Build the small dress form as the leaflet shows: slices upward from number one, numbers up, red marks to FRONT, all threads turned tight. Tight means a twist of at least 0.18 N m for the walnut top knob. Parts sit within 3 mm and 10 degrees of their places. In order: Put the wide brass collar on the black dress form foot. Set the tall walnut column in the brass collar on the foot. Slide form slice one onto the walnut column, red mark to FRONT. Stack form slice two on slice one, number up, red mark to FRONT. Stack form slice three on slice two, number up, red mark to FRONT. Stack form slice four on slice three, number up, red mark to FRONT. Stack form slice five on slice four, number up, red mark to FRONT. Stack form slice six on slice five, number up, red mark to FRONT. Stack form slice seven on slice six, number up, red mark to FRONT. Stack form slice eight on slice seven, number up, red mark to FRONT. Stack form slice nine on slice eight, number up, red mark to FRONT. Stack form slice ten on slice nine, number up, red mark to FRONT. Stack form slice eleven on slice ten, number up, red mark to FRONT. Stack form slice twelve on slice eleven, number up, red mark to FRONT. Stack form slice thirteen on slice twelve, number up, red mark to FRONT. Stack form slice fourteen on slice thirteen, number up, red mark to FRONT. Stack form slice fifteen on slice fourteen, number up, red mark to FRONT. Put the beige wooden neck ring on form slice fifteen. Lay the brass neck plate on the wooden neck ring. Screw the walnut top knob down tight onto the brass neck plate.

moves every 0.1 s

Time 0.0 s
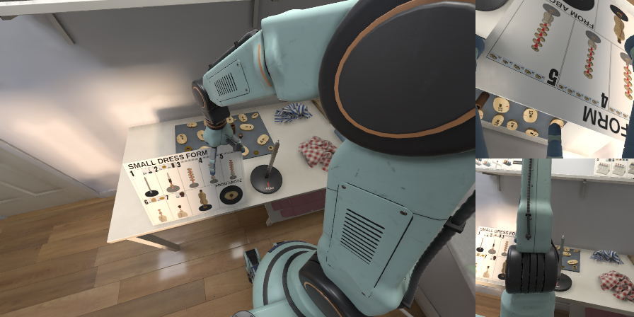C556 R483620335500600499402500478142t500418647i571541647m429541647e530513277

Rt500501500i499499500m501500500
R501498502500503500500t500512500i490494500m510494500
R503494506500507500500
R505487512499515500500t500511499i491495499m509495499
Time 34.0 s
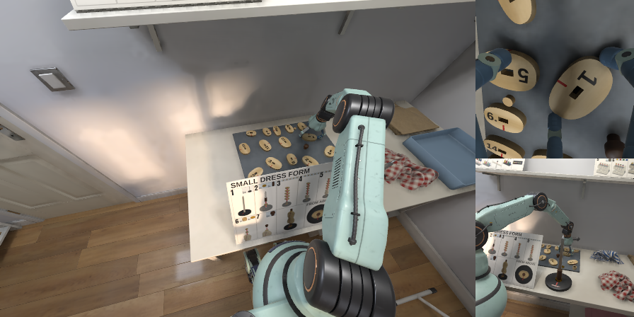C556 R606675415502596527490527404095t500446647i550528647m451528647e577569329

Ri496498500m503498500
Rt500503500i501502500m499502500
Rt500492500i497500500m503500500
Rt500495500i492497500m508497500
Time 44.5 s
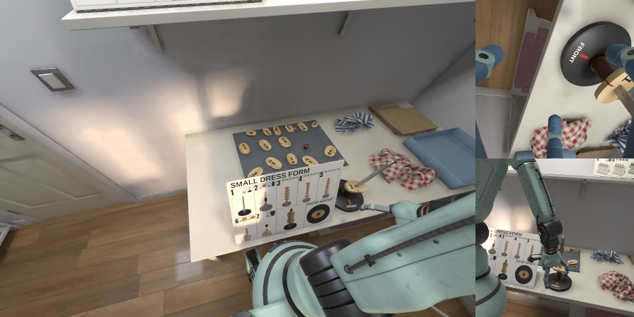C556 R626647285501597523497477597112t500436647i556532647m445532647e580513266

R502465504496507501500
R502459519496508501500
R501456529496509500500
R497462536497509500500
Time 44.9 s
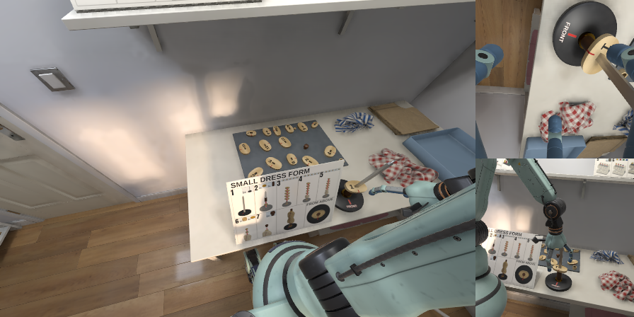C556 R627629294503598517509483598113t500436647i556533647m445532647e565508263

R494471541497509501500
R490483548497510501500
R486492553498510501500
R484496556498510502500
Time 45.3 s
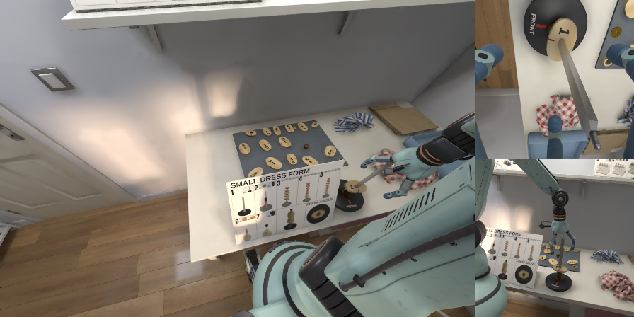C556 R622622315504599511524488596113t500436647i556533647m445532647e561508266

R483498556498510502500
R483503555498510502500
R482508553498510501500
R482518548498510501500
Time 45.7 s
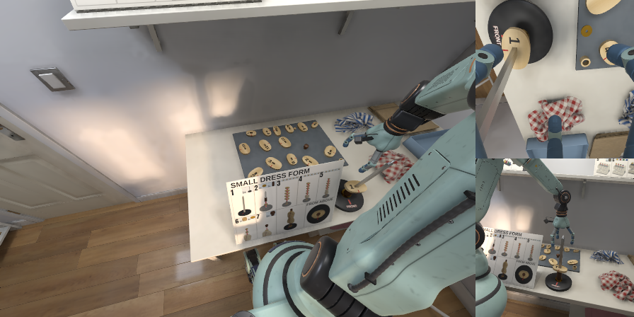C556 R616623336504600506536493593113t500436647i556533647m445532647e564512277

R481528541499509502500
R480536537499509503500
R481540532498510502500
R481542526498510502500
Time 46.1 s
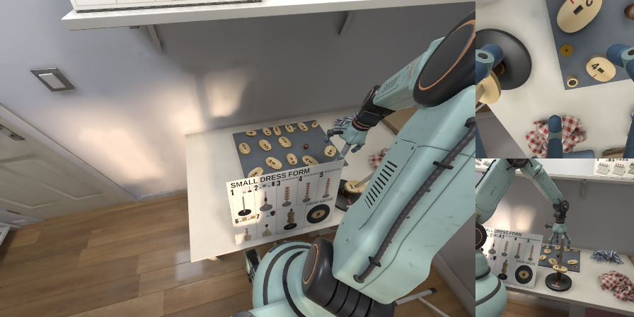C556 R606640353502600501551498586113t500436647i556533647m445532647e569521293

R480540520499509502500
R480537513499509502500
R481535507498510502500
R481534503498510503500
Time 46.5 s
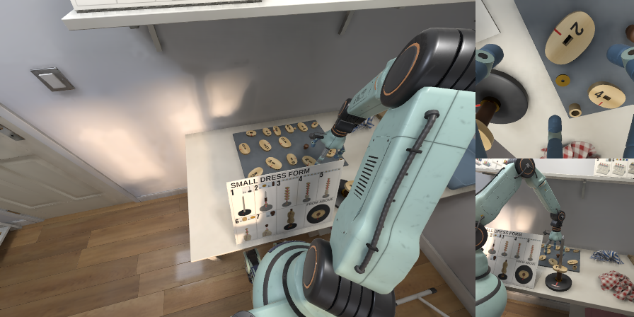C556 R598654358500600498561502579113t500436647i556533647m445532647e570530304

R481532501498509503500
R483528500498508502500
R485524501499507502500
R490517501500505502500
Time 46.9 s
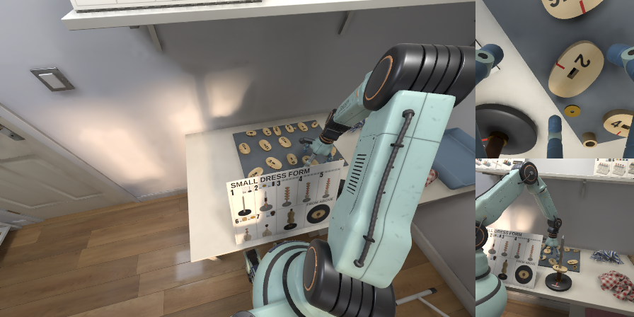C556 R590667359496600495571507570113t500436647i556533647m445532647e570537311

R494511500500503501500
hold
hold
hold
R500500500
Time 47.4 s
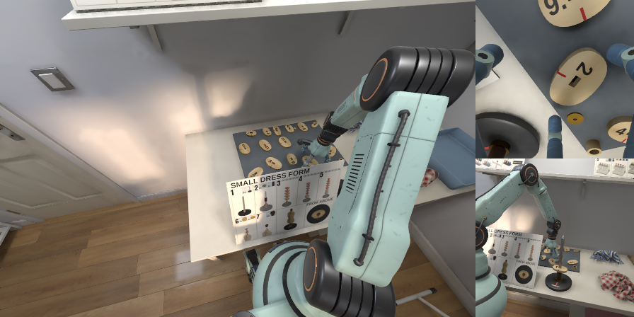C556 R589669359495600495572507569113t500436647i556533647m445532647e570538312

hold
R500503500
R500506500
R500510499
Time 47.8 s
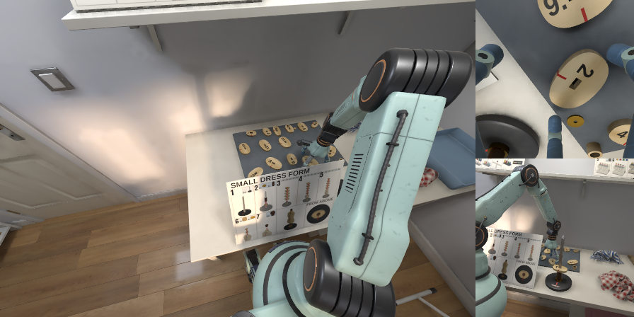C556 R589671359495600495572507569113t500436647i556533647m445532647e570539313

R501513499
R501512499
R500508500t500507500i495497500m504497500
R500505501t500513500i490494500m509494500
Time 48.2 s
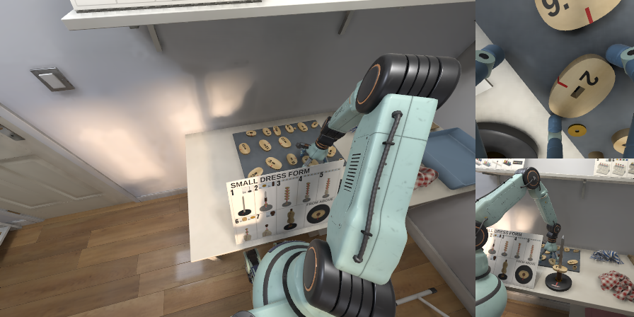C556 R589675358495600495572507569111t500437647i555532647m445532647e571542315

R501503501i490494500m509494500
Ri497498500m499501500
R500501500t500503500i501502500
Rt500492500i496499500m504499500
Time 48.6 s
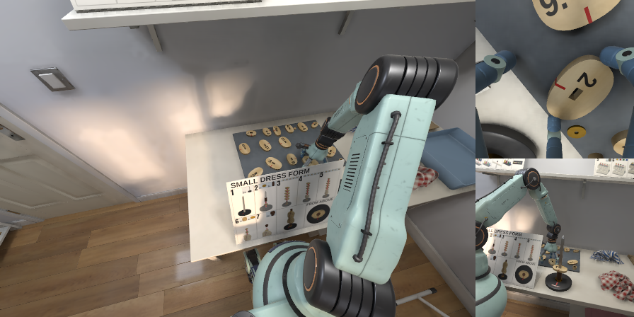C556 R590676358495600495572507569098t500448647i551529647m447530647e571542316

Rt500494500i493497500m509496500
Rt500496500
Rt500502500i491496500m509496500
hold
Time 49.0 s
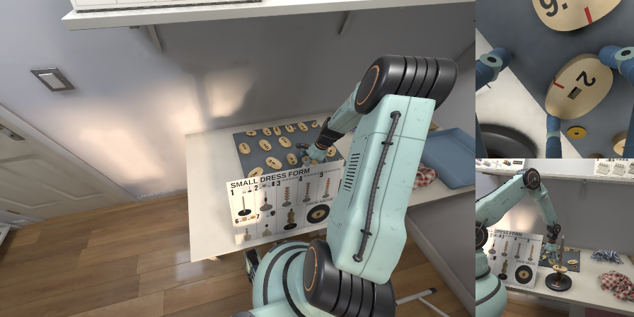C556 R590676358495600495572507569099t500443647i551527646m449527647e571542316

hold
hold
hold
R500496500
R501491499
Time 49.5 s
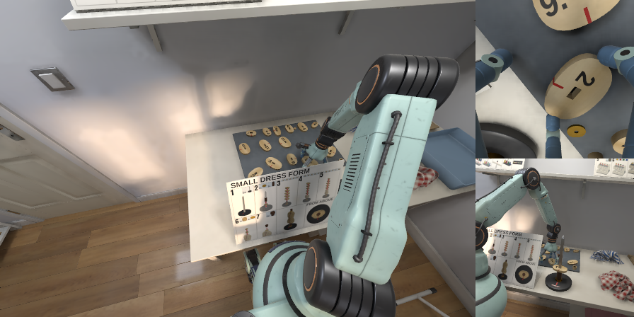C556 R590675358495600495572507569097t500445647i550526646m449527647e571542315

R502482498500498500500
R503472496500496500500
R505461494500493500500
R506452491499490500500
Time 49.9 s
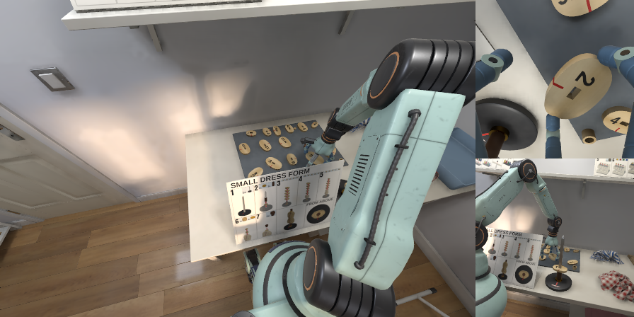C556 R591661356495600495566507574097t500445647i550526646m449527647e569534309

R508447490499489500500
R509446489499488500500
R510445489499487500500
R509444489500487500500
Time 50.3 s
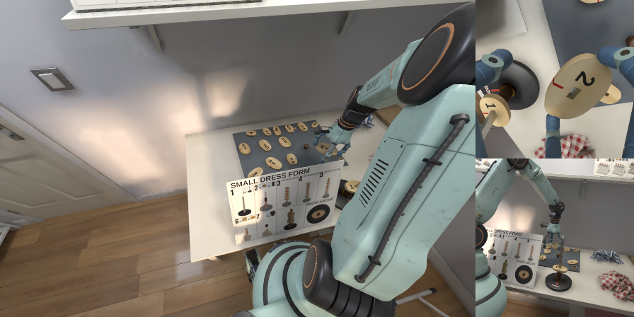C556 R595640352496600494553507584097t500445647i550526646m449527647e566522296

R509445489500487500500
R510445490499487500500
R510446490499487500500
R510446489499487500500
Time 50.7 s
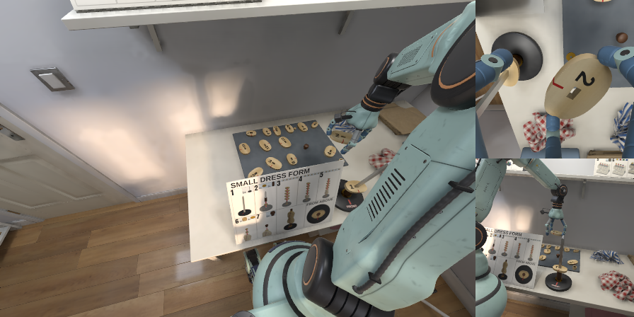C556 R599616348497600494536506593097t500445647i550526646m449527647e562515283

R512452486499488499500
R516461482499488499500
R522473475499487500500
R527484470499487500500
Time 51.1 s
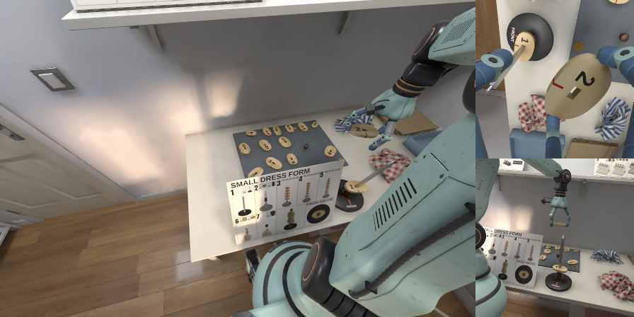C556 R608598338499600493515507599097t500445647i550526646m449527647e560511275

R530493466499487500500
R530499464500487500500
R528500467500489500500
R525500471499490499500
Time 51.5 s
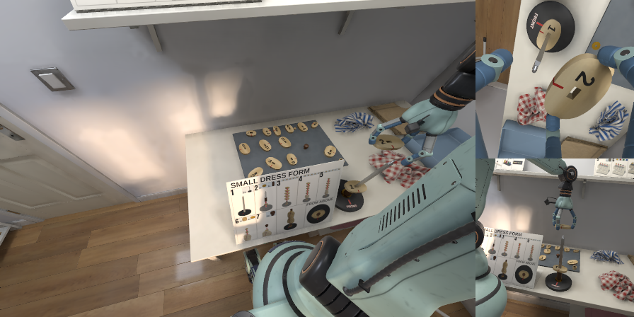C556 R620597324500600494497506600097t500445647i550526646m449527647e560509270

R518500479499493499500
R510500487499496499500
R505500494
R501500499500499500500
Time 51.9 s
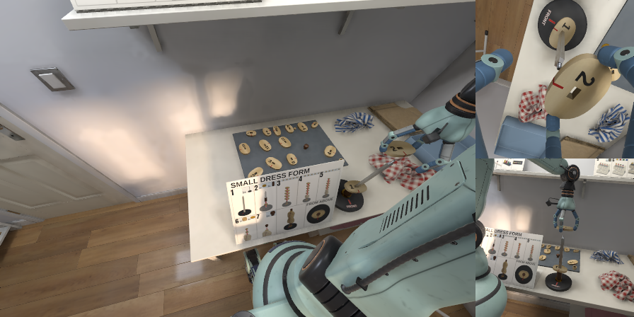C556 R624597319501600493491507599097t500445647i550526646m449527647e561509268

hold
R500500500
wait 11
R500503496
R501505492501501500500
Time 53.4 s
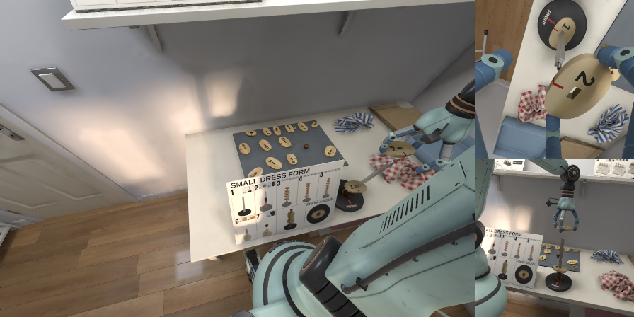C556 R624597318501600493491507599097t500445647i550526646m449527647e561509268

R501508489503501501500
R501510487503500501500
R501509491
R500509497501500500500
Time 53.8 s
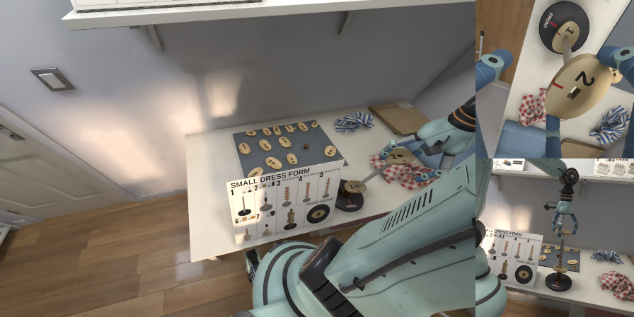C556 R625601314500600497491503600097t500445647i550526646m449527647e560508266

R500510500
R500510500
R500510500
R500512500
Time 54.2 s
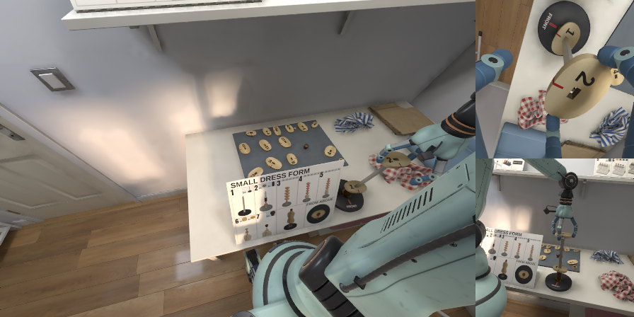C556 R625606313500600497491503600097t500445647i550526646m449527647e561509267

R500514499504500500500
R500517499508500501500
R500521498512500502500
R500524498516500502500
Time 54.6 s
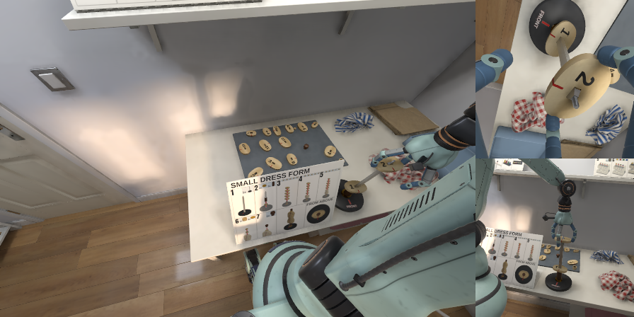C556 R625613313498600508492492599097t500445647i550526646m449526647e562509266

R500524499517500501500
R500525499517500501500
R501530498512500501500
R501534499506500500500
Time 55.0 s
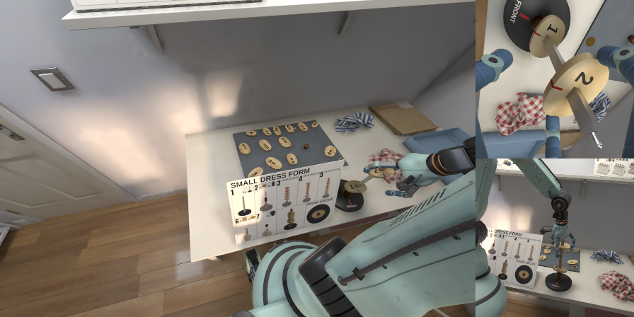C556 R625625313496595530492470595097t500445647i550526646m449526647e566509266

R500539501
R500542501499500500500
R500543500498500500500
R500542500
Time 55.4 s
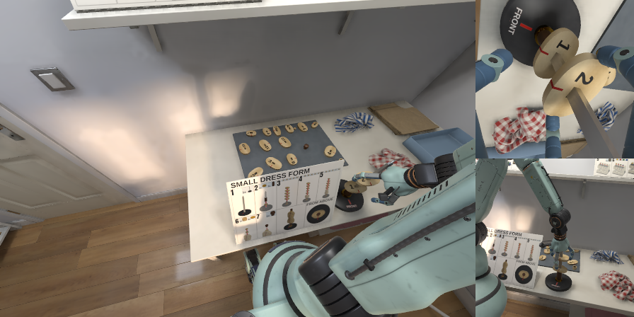C556 R625640313496595531492469595096t500445647i550526646m449526647e577514273

R500535500499500499500
R500525501
R500515501499500500500
R500509500
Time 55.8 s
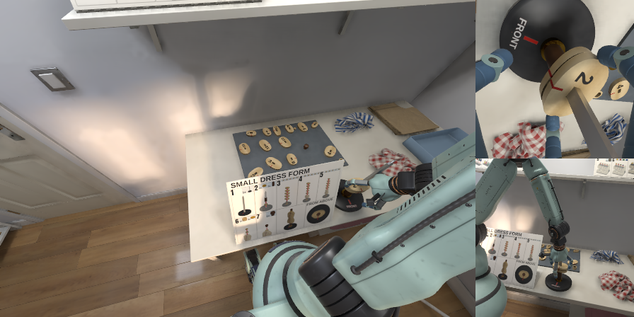C556 R625654313497596529492471595096t500445647i550526646m449526647e585519279

Rt500498500i495501500m505501500
Rt500493500i502504501m499504501
Rt500490500i506507500m494506500
Ri507507500m494506500
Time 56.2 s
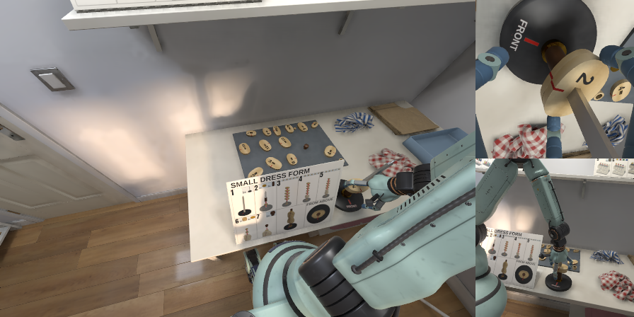C556 R625655313497596529492471595105t500439647i552529647m447529647e586520279

hold
Ri502502500
Rt500499500
hold
hold
Ri500499500
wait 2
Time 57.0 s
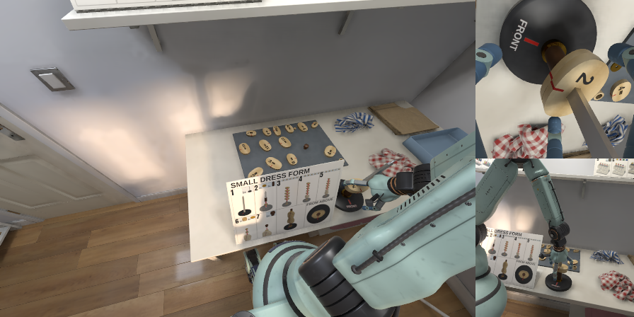C556 R625655313497596529492471595116t500434647i557533647m443533647e586520279

R500498499
R500495498
R501490491
R501485485499500500500t500501500i499500500m501500500
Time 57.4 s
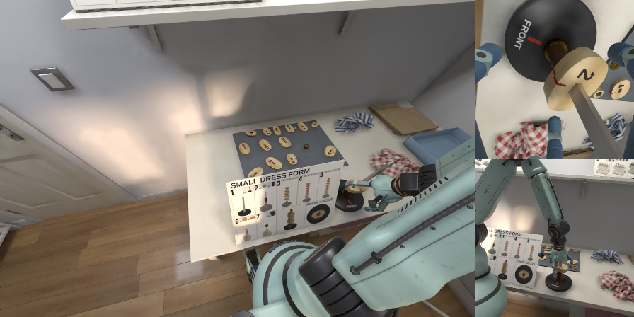C556 R625652310497596529492471595116t500434647i557533647m443533647e584518277

R500479484498501500500t500504500i494497501m506497501
R499472487497502500500t500500499i499500500m501500500
R496464497497503500500t500503500i495497500m504497500
R493458509497504500500t500499500i501501500m498501500
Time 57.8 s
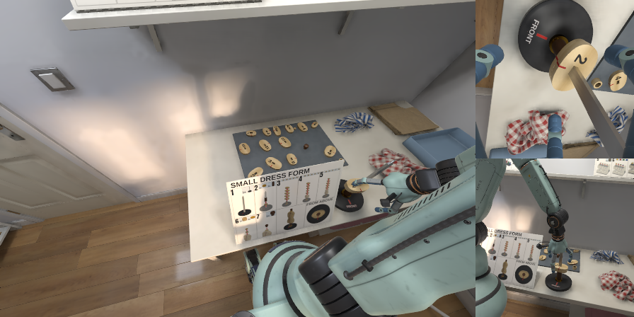C556 R624639307498597525495474597109t500437647i553531647m446531647e574512271

R491452519497505500500
R490449524497506500500m498501500
R490449526498506500500
R490449526498506500500
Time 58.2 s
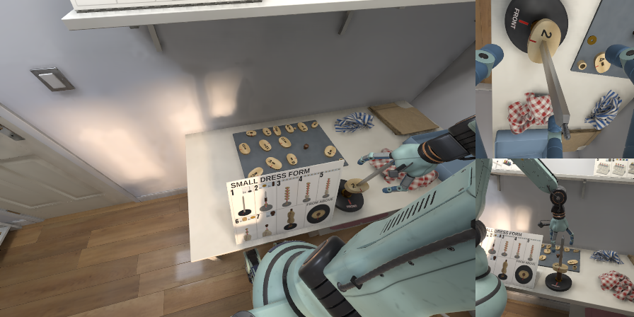C556 R620619316500598522502478598112t500436647i555532647m445532647e559508264

R490450526498506501500
R490452527498506501500
R488464528498506501500
R484479530498506501500
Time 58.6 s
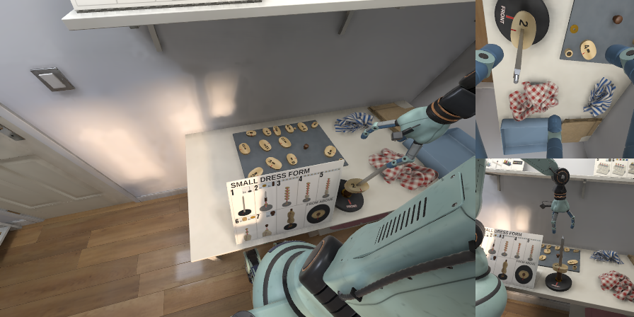C556 R616599328502598518512482598112t500436647i555532647m444532647e553507262

R480499533498506501500
R477515535498506501500
R474527537498506501500
R473533538498506501500
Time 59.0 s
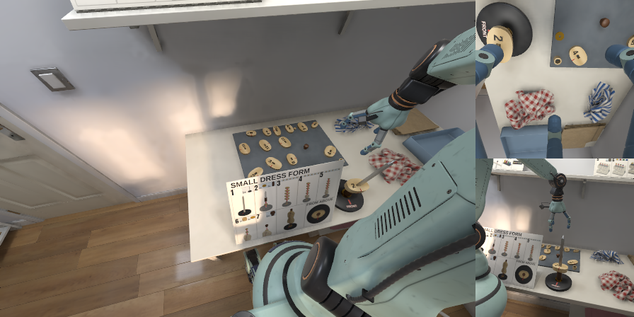C556 R604605345503599513522487597112t500436647i555532647m444532647e556509269

R472536538498506501500
R472536537498505501500
R472536536499505501500
R472535533499506501500
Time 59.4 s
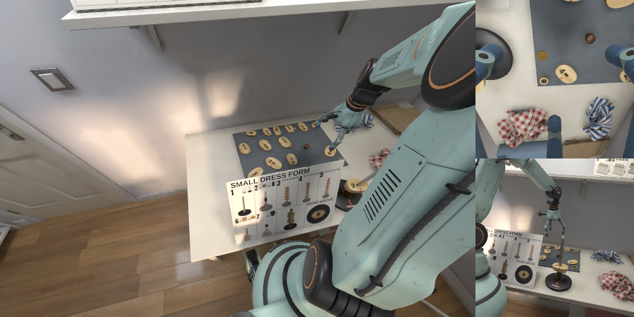C556 R592621361503600509530491595112t500436647i555532647m444532647e559514284

R473533525498506501500
R473531517498506501500
R472528507499506501500
R472526499499506501500
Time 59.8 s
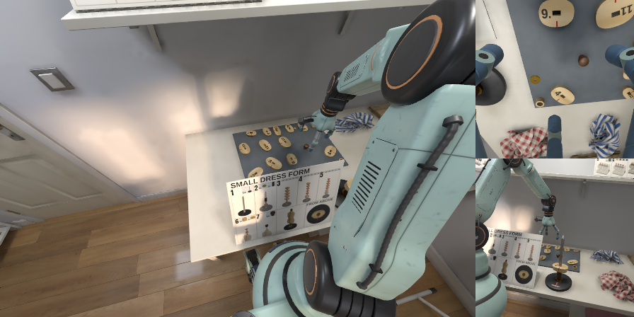C556 R580634366503600505539494592112t500436647i555532647m444532647e558520294

R472525494498505502500
R472526493498505502500
R472525493498506502500
R473525493498506502500
